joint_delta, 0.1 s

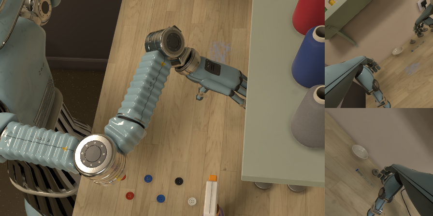R joints 97 35 -64 91 54 -93 66, 618 27 106, -13 -15 -98, 99 4 -13, 108, tips 16 23 126, 25 155 127, 7 155 127, -11 156 122, -28 156 103. L joints 17 78 36 120 76 -93 26, 463 380 191, 0 0 -100, -100 0 0, 108, tips 16 -23 126, 25 -155 127, 6 -155 127, -11 -156 122, -28 -156 103. Torso joints 325. Camera 706 -596 1168, -20 47 -86, 98 18 -13

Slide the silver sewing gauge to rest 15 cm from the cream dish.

R483449473447472523495500 L500500501500501500500500
